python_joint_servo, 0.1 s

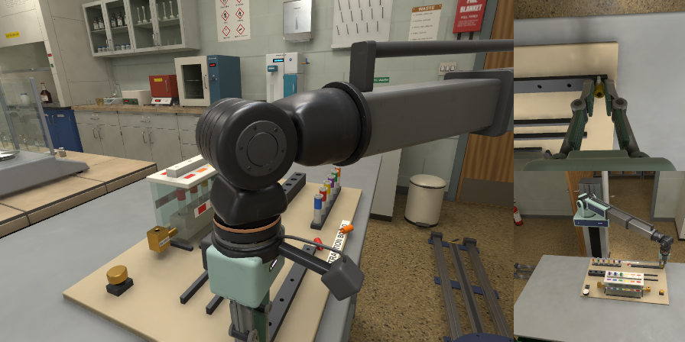R joints -53 88 202 202 0 -88 -128, 575 688 913, 0 1 -100, -2 100 1, 14. Torso joints 677. Base. Camera 457 888 1193, 44 -84 -32, -89 -45 -3
arm.servo_j([-0.918, 1.541, 0.202, 0.202, 0.003, -1.536, -2.239])
arm.gripper.move(0.014)
torso.move(0.677)
base.move(0.000, 0.000, 0.000)

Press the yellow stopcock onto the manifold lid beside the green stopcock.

arm.gripper.move(0.000)
